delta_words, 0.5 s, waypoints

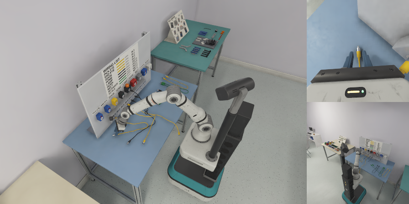R -294 1213 831, -44 89 -14, -30 1 95, 27. Base. Camera 1254, 0 72 69, 100 0 0

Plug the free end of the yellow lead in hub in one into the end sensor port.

R left 1 down 23 away 1 tipaway 0 B500500500
